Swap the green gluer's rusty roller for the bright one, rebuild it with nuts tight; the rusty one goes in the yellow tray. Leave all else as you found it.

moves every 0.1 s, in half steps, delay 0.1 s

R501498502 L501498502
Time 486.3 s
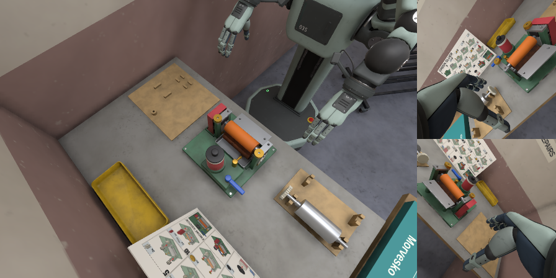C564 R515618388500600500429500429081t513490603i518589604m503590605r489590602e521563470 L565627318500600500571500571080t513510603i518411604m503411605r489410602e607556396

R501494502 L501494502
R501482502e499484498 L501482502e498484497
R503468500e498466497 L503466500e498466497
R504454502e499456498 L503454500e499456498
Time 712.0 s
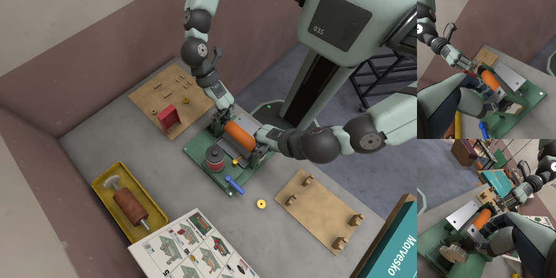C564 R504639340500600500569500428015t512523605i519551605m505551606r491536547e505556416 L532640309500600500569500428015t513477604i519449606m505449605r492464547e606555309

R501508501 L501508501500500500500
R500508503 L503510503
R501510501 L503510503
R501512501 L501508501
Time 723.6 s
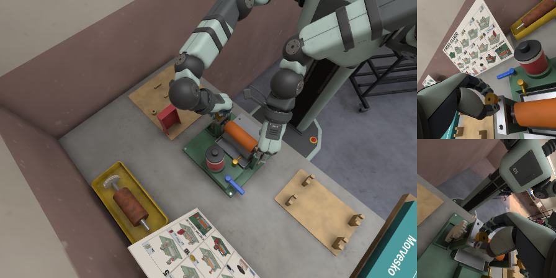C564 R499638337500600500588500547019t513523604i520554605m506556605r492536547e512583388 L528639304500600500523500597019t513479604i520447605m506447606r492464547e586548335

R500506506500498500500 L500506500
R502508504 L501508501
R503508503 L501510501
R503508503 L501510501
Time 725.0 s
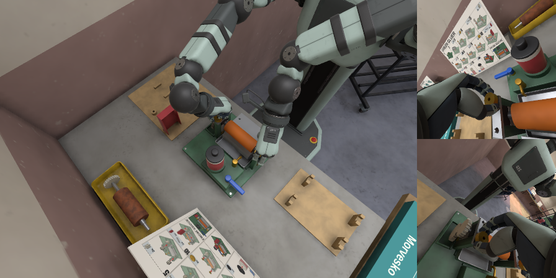C564 R498642337500600500590500543019t514523605i520553605m506555605r492536547e511585388 L527643304500600500528500596019t513479604i520447605m505447605r492464547e585550334

R501502501500588500500 L502496504501588501500
R501500501499598499500 L502496504500598500500
R500500503499600499500 L502494504499600501500
R497502503499602499500t500517495m499492497 L502494504499602501500
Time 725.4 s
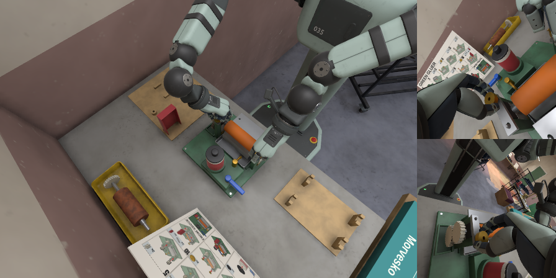C564 R499642337500600501599500487019t514523605i521553605m506555605r492536547e505573399 L527643304501600500576499565019t513478604i521447605m505446605r492464547e598547323

R497500503497602500500 L503494503501602501500
R497500503497600500500e491458563 L503494503501600501500
R497500503499600499500 L501494501499600501500
R497500503500600500500 L501494501499600501500
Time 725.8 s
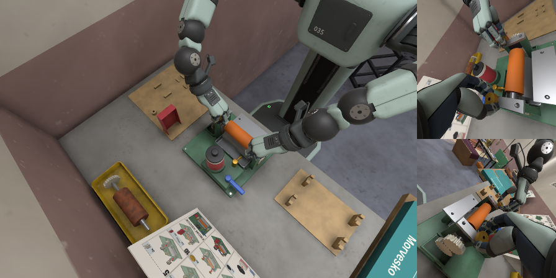C564 R499642337500600500563500423019t514523605i521554605m505556605r492536547e503560414 L527643305501600501600499496019t513478604i521447605m505446606r492464547e608552311

R497500503500600500500 L501494501499602501500
R497500503499600501500 L501494501500600500500t498484495i498507498m499513494
R497500503499600501500 L501494501500600500500
R497500503499600501500 L500494500499600501500
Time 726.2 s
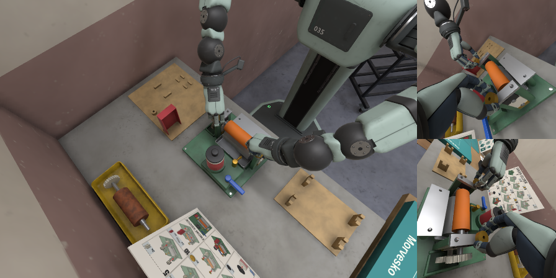C564 R499642337500600501495501400019t514524605i521554605m505556605r492536547e507553419 L527643305500600500571500429019t513478604i520447605m505446605r492464547e602561307

R497500503500600500500 L500494500499598501500
R499500501500598500500 L500494500500598500500
R500500503500598500500 L500496500500598500500
R500500503499598501500 L500496500499596501500e432580538
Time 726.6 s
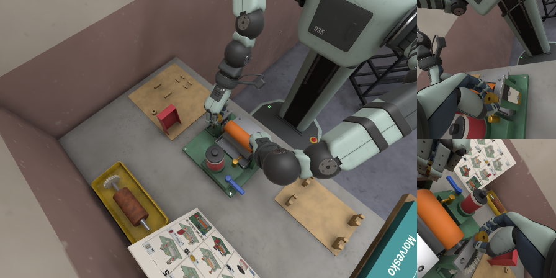C564 R499642337500600501429501430019t514523605i521554605m505556605r492536547e519548407 L528643305500600501503501400019t513478604i520446606m504446605r492464547e588575309

R500500503499592501500 L500496500497590500500
R502500504499560501500 L499496501497556500500
L500494503499520501500t497486496m501514494
L500494503
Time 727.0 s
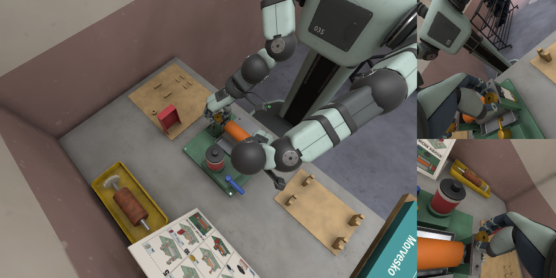C564 R499642337500600500401500484019t514524605i521554605m505556605r492536547e529552392 L527643305500600501445501417019t513477604i520446606m504445606r492464547e577588316

Rt499516495
hold
R500498503500500500500 L503498503500500500500
hold
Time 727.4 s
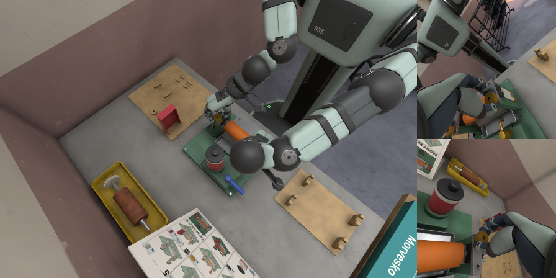C564 R499642337499600500401499486019t514524605i521554605m505556605r492536547e530552392 L528643305500600501443501418019t512478604i520446606m506445606r492464547e577589316

L502498504
hold
R500498503500500500500 L503498503500500500500
Lt500485496
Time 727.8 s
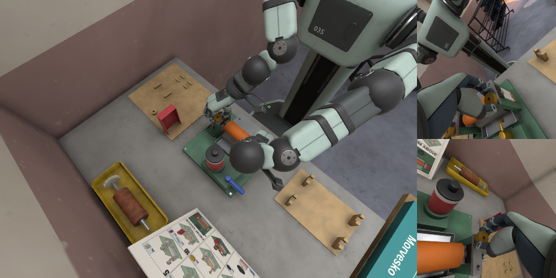C564 R499642337499600500401499487019t513524604i521554605m505556605r492536547e530552391 L528643305500600502442502418019t511478604i520447606m506445606r492464547e577589316

hold
hold
Rt500515495m500492497 L502498504t501485496i499506498m499513494
R500500503500498500500t500507498i499496499m500496499 L500496503497494500500t500493498i500503499m499507497
R500500506500496500500t500500501i500501500m499500500 L497494503497492500500t499500500i500499500m500500501
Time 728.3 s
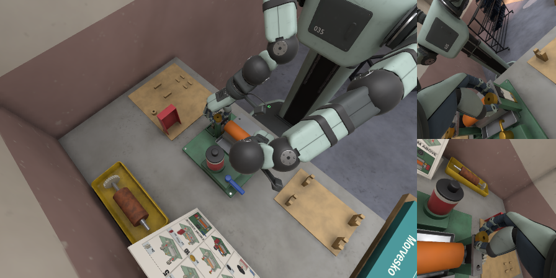C564 R499642337499600500401499487019t513523604i521554605m505556605r492536547e530552391 L528643305500600502442502419019t511478604i520447605m506445606r492464547e577589317

R500498506501494499500t500499500m500501500 L497494503497492500500t500501500m500499500e500496500
R499500504501490499500i500501500m500501500 L499494504499488501500i499500500
R499500504500482500500m500501500 L499496504499480501500t500502500i499500500m500501499
R499498504499468501500t499499500i500501500m500502500 L500496506500466500500t500502500i499500500m500500499
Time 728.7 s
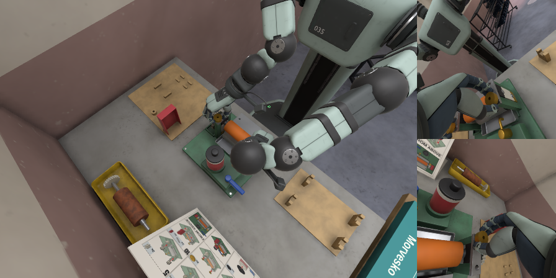C564 R499642337500600501402500479023t514521605i521556606m505557605r492536547e529551393 L527643304500600501449501414024t511479604i520444606m506442606r492464547e578586316

R499498504500436500500t499496500i500506500m500505500r500500501 L500496506500434500500t500505500i499496499m500496499r500500501
R499498504500406500500t498493500i499508500m500506500r500499504 L500496506500404500500t501506500i499492499m500493499r500501504
R499498504500392500500t498494499i499506500m500504500 L502496504500390500500t501504500i500492499m499495499
R499498504500388500500t499497500r500499505e421514588 L502498504501386499500t501501500i500496500r500501505
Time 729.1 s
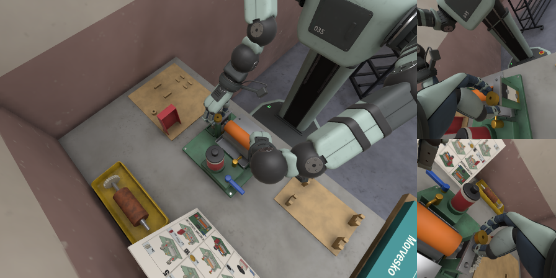C564 R498643337500600501432501426035t513515605i520563606m505563605r492535550e518547407 L527642305500600500508500400035t511485604i519437605m506436605r492465550e589573309

R500498503500388500500t500500499r500499505 L500498503501384499500t501500500i501500500m499500500r500501504
R500498500500388500500t500501500 L500498503500386500500r500501504e572442487
R500498500500388500500 L501498501500390500500m500501500
R501498501500388500500r500500501 L503498500500390500500
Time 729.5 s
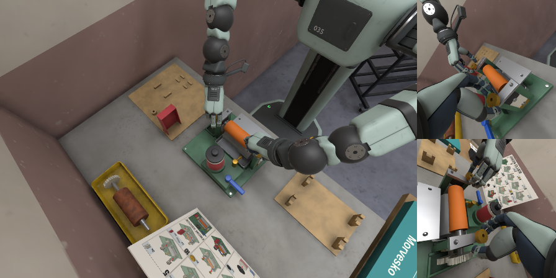C564 R498642337500600501499501400036t512515604i520563606m505563605r492534554e508552418 L527642305501600500574500433036t512485604i520436605m505436605r492466554e602561307

R501498501500388500500 L501498501501390501500
R501500501500386500500 L501498501500390500500
R501500501500388500500 L500498500500390500500
R503500503501388499500 L499500501500388500500
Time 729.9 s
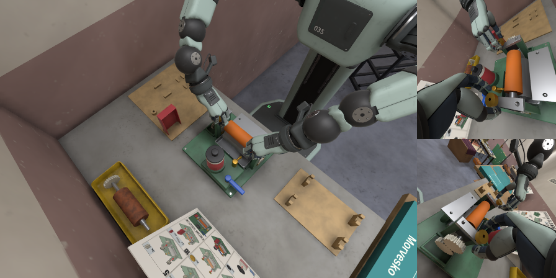C564 R499642337499600500574500433036t512515604i520563606m505563605r492534555e504561413 L527642305501600501600499510035t512485604i520437605m505437605r492466555e609552310

R504500504503390500500 L500500503500388500500
R504500504501388501500 L500500503499388499500
R506498503501390501500 L499498501499390499500
R506498503503396500500 L500500503499396499500
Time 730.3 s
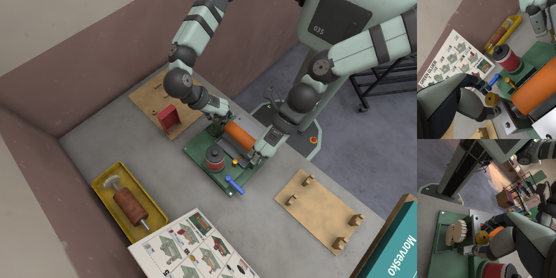C564 R498642337500600499599500510036t512515604i520563606m505563605r492534555e506576397 L527642305500600501560499580035t512485604i520437605m505437605r492466555e596547324

R506498503503436500500 L500500503500434500500
R506498503501478501500
L503500503500496500500
hold
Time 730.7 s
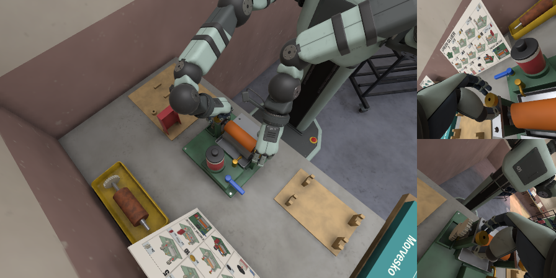C564 R498642337500600500588500548036t512515604i520563606m505563605r492534555e511587387 L527642305500600500524500597035t512485604i520437605m505437605r492466555e585550334

hold
hold
hold
hold
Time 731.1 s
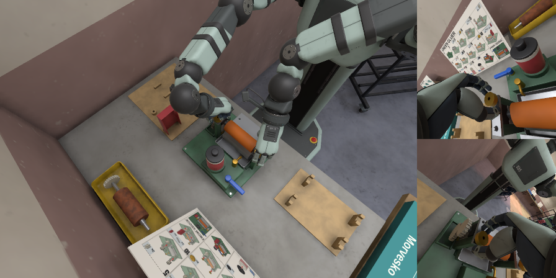C564 R498642337500600500588500547036t512515604i520563606m505563605r492534555e511587387 L527642305500600501524500597035t512485604i520437605m505437605r492466555e585550334

L501500501
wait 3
Rt500503500i500496500m500496500 Lt500497500i500503500m500503500
Rt500505500i500494500m500495500 Lt500495500i500505500m500505500
Ri500494500m500495500
Rt500504500i500494500m500494500 Lt500496500i500505500m500505500
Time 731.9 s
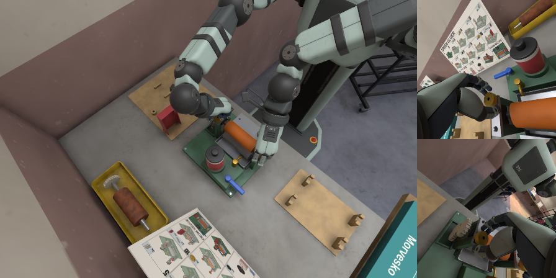C564 R498642337500600500588500547030t512517604i520560606m505560606r492534555e511587387 L527643305500600501524499597031t512483604i520439605m505439605r492466555e585550334

Rt500504500i500494500m500494500 Lt500496500i500505500m500500501
Rt500504500i500494500m500494500 L501498501i500505500m500499500
Rt500502499i500497499m500498499 L501498501t500501500i500505500
Rt501509498i499495498m500496498r500500499 Lt501495499i499502499m500505498
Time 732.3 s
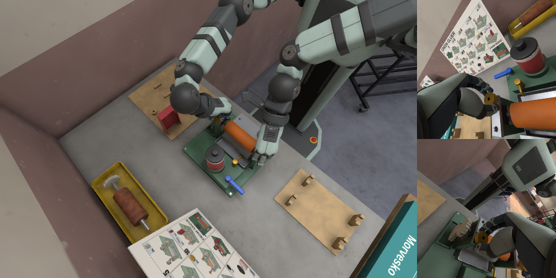C564 R499642337500600500588500547022t512520605i520554606m505555606r492534555e511587387 L527642305500600501524500597024t512479604i521445606m505441605r492466555e585550334

Rt502516496i499492497m500494497r500500497 Lt501489497i499505498m500508498r500500498
Rt502518495i499491497m500492497 Lt501490498i499503499m500506499
R503498503500508500500i499490497m500491497 L503498503500508500500t501490498i499504499m500505499r500500497
R502498504500524500500t502517495i498490497r500500498 L501498501500524500500t501489497
R502500504500552500500r500500498 L501500501500552500500i499505498m500506498r500500498e537492460
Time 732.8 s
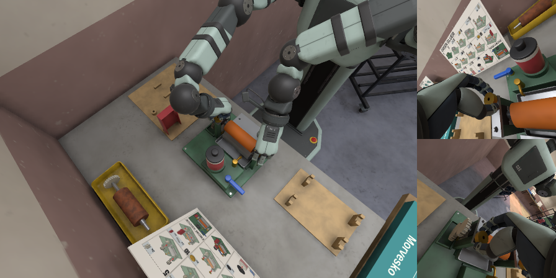C564 R499642337500600500590500543020t512522604i521554605m506554605r492534552e510585388 L527643305500600501529499596021t513478604i520445605m505442605r492466552e586549332

R502500504499584499500m499491496r500500498 L503498500499584501500t501489497i499506499m500507498r500500498
R499500504497606500500 L503498500499604501500t500489497r500500498
R499500504499612499500t504517495r500501498 L503496500499610501500t499487497m500507498r500500498
R497498503499614499500e482428579 L501496499500612503500t498485495i499506498m500508497r500500498
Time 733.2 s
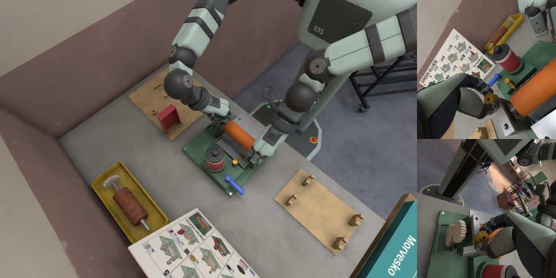C564 R499642337500600500600500491020t511522604i520554605m505554605r492534550e505575398 L527643305501600500574499568019t515477604i520447605m505444605r492466550e597547322

R497498503499614499500 L501496499500612503500t498484495r500499498
R496498504500612500500i498489497r500501498 L500496497499612501500
R496498504499612499500 L500496497499614501500
R496498504497612500500 L498496496499612501500
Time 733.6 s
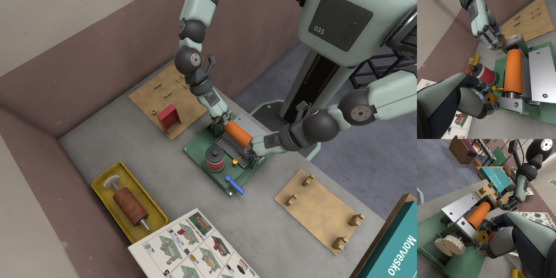C564 R499642337500600501560500420020t512522604i520555606m505555605r492535548e504560414 L527643305501600501600499491018t515477604i519447605m506444605r492465548e609553310

R496498504499614501500 L497496497500612503500t497484495r500499499
R499498504500614500500 L497496497500612503500
R499498504500612500500 L497496497499612501500t495484495
R500498503499612501500 L496496499499614501500
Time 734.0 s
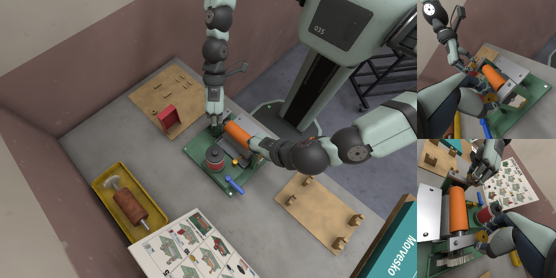C564 R499643337501600501481501402020t513523604i520555606m505554605r492536547e509551417 L528643305500600501560501420018t516477604i520447605m506445605r492465547e600563307

R500498503499612501500 L497496500499614501500
R500498503497610500500 L497496500499612501500
R500498503497612500500 L496498502497612500500t494486495i499507498e420590551
R501498501499586501500 L496498504497586500500
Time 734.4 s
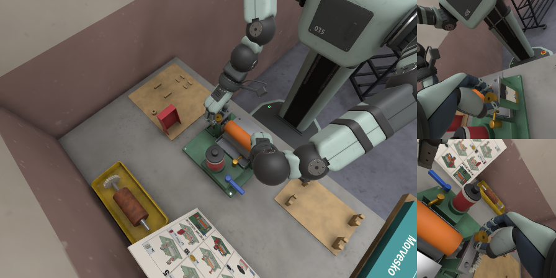C564 R499643337500600501414500448019t513522604i520555606m505554605r492536547e524548401 L528643304500600501480501402018t515475604i520445605m506443605r492464547e584580311

R501498501500542500500 L496496507500542500500t495488496i499508498m499511496
hold
hold
L502498504500500500500
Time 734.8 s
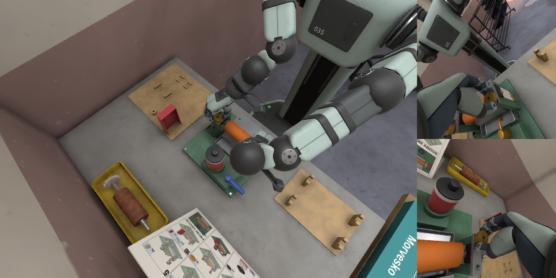C564 R498643337500600500401500486019t512522604i520555606m505554605r492536547e530552392 L528643304500600501444501417018t514475604i520445605m506442606r492464547e577588317

hold
hold
L500498506
L503498503500500500500
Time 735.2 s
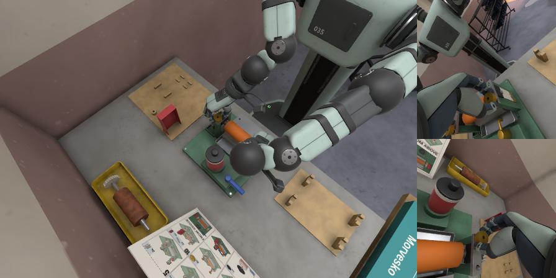C564 R498643337500600500401500486019t512522604i520555606m505554605r492536547e530552392 L528643304500600502444502417018t512475604i520446605m505442606r492464547e577588317

hold
L502498504
hold
L503498503500500500500
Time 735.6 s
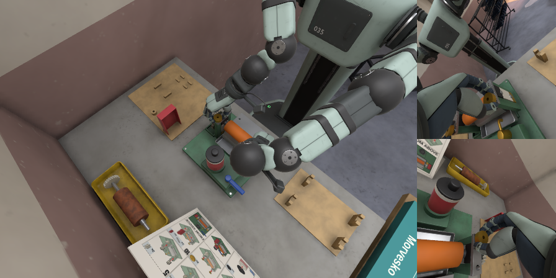C564 R498643337500600500401500485019t512522604i520554606m505554605r492536547e530552392 L528643304500600502443502418018t511475604i520446605m505442606r492464547e577589316

hold
hold
hold
hold
Rt501509498i499494498m500496499 L499498507497498500500t500493498i500503499m500507498
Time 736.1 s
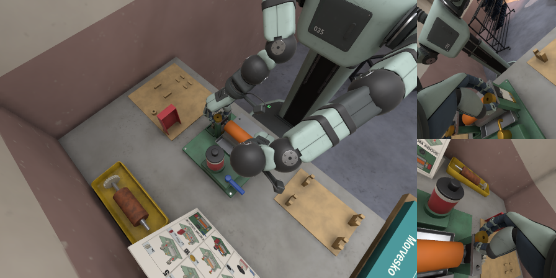C564 R498643337500600500401500485019t512522604i520554606m505554605r492536547e530552392 L528643304500600502443502418018t511475604i520447605m505442606r492464547e577589316

Rt500501500i500499500m500499500 L495496512496496502500t500499500i500501500m500501500
R500496503500496500500t500499500i500501500m500501500 L495496512497494500500t500501500i500499500m500499500e497492506
R500496503500492500500 L497498509499490499500e499490504
R500498503499482501500t500499500i500501500m500501500 L497498509500482500500t499500500i499499500m500499500e507490496
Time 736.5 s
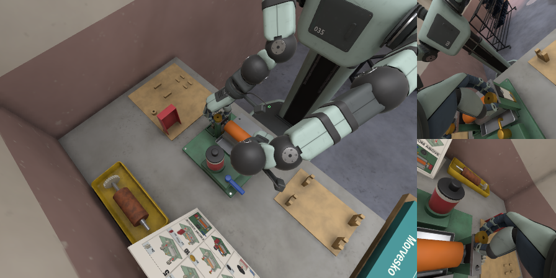C564 R499642337500600501401500483023t512520604i520556606m505556606r492536547e530552392 L527643304500600501446501416022t512477604i521445605m506441606r492464547e577587317

R500498503499468501500 L500498508499468501500t499501500m500499500
R500498503500438500500t500496500i500504500m500504500 L502498507500436500500t499504500i499497500m500496500
R499500504501408499500t500493499i500508499m500508499r500499504 L502498504500406500500t500507500i499493500m500495500r500501504
R500498506500392500500t500494500i500506499 L502496504500392500500t501506500m500497500r500502505
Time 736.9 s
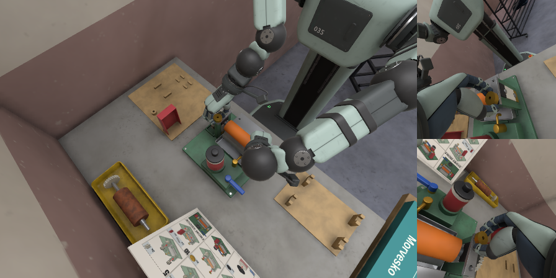C564 R498643337500600501419501441031t512517604i520560606m505560605r492535548e523547403 L527643305500600500489500401030t511481604i520441606m506437606r492465548e586576311

R500498506500390500500t500498500r500500505 L502496504501388499500t502503500r500502505
R499498504500390500500t501501500m500501500r500499505 L500496503501388499500i500499499r500501505
R499500501500388500500e435540549 L500498500500388500500m500501499
R501500501500386500500 L500498500501388501500
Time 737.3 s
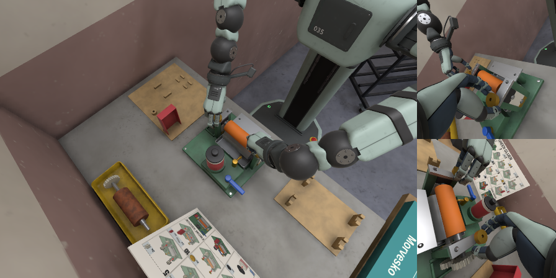C564 R499642337500600501489501401036t513515604i520563605m505564605r492534554e509551418 L527643305501600500567500426035t512484604i520437605m506436606r492467554e603563306

R500502503500388500500r500500501 L501498501501390501500
R501500501501386501500 L503498500500390500500
R503500503501388501500 L503498500500390500500
R503500503500388500500 L500500500500388500500
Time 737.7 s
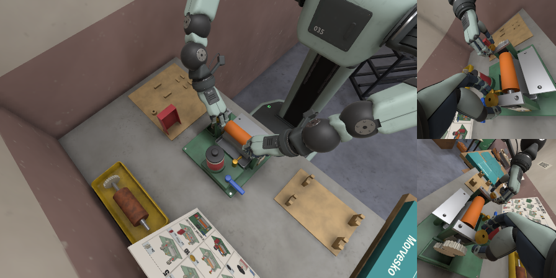C564 R499642337500600500558501419036t513515604i520563605m505564605r492534555e504558415 L527643305501600501599499489035t513484604i520437605m506437605r492467555e611556306

R503500503501388499500 L499500501500388500500
R503500503503388500500 L499500501499390499500
R504500504501390501500 L499500501499390499500
R504500504501390501500 L499498501500390500500
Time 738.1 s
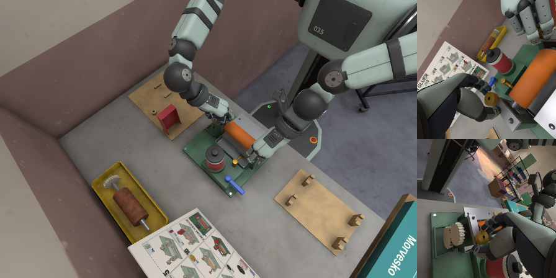C564 R498642337500600500599500490036t513515604i520563605m505564605r492534555e505572400 L527643304501600501575499566035t513484604i520437605m506437605r492467555e602549317

R506498503503396503500 L500500503500396500500
R506498503501436501500 L502500504499432499500
R506496503503478500500 L502500504
R504496504 L503500503500496500500
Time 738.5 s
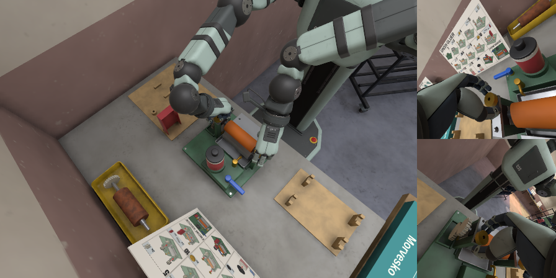C564 R498643337500600500588500547036t513515604i520563605m505564605r492534555e511587387 L527643304500600500525500597035t513484604i520437605m506437605r492467555e586551331

hold
Rt500501500i500498500m501499500 Lt500499500m500501500
Rt500504500i500495500m501496500 Lt500496500i500504500m500504500
Rm500496500
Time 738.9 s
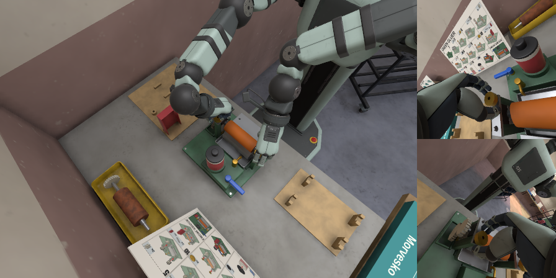C564 R499642337500600501588499547033t513516604i520561605m505562605r492534555e512588387 L527643305500600500524500597033t513483604i520437605m506438605r492467555e585552331

Rt500504500i500495500m500495500 Lt500496500m500504500
Rt500503500i500495500m500496500 Lt500496500i500503500m500504500
Rt500503500i500495500m500496500 Li500503500m500504500
Rt500503500i500495500m500496500 Lt500496500m500499500
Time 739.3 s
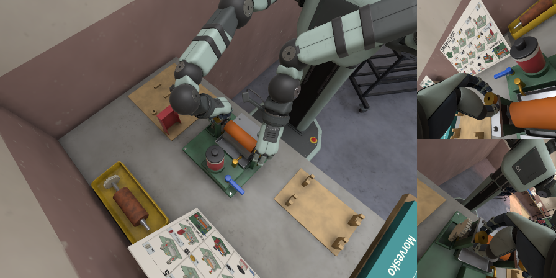C564 R499642337500600501588499547025t513520604i520556605m505557605r492534555e512588387 L527643305500600500524500597025t513479604i520441605m506442605r492467555e585552331

Rt500499500i499500500m500496500 Lt500501500i500503501m500499500
Rt499500500i500499500m499500500 Li500503501
Rt500507499i499496499m500498499 Lt500497500i500499500m500502500
Rt501513497i499492498m500495498r500500497 Lt501490498i500502499m500505499r500499499
Rt501515496i499492497m500493497 Lt501484496i499505498m499508498r500500497
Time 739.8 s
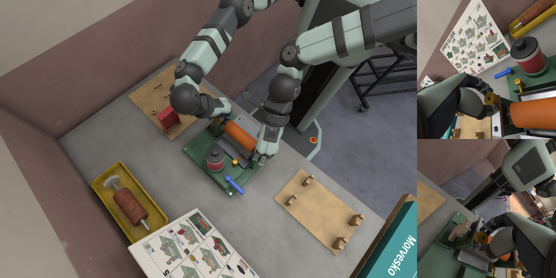C564 R499642337500600501588499547022t513521604i520555606m505556605r492534555e512588387 L527643305500600500524500597024t513479605i520443606m506442605r492467555e585552331

R503498503499502501500t501515496i499491497m500492497 L501498501500502500500t501483495i499507498m499508497
R503500503499516501500r500500498 L501498501500516500500t502483495i499508498m500509497r500500498
R502500504500536500500r500500498 L501498501500536500500r500500498
R502500504499568499500t501515496i498491498r500500498 L500498500500568500500r500500498
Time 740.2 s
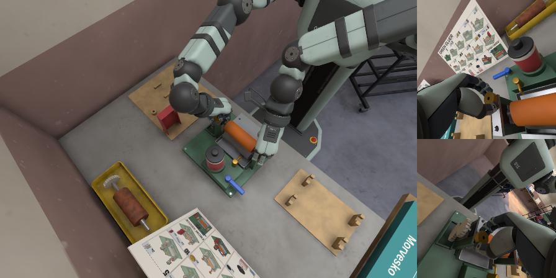C564 R499642337500600501594500535020t512522604i520554605m506555605r492534551e510585389 L527643305500600501537499593020t513477604i520444605m505443605r492466552e588551329

R500500503497596500500t502516496m499491497r500500498 L500498500499596501500t501484495r500500498e578494428
R500500503499610499500t502514496m499492497r500500498 L501498501500608503500
R499500501499614499500t503516496m499491497r500501498 L501496501500610503500t501483495r500500498
R497500503499614499500i499491497r500501498e489428577 L499496501499612501500
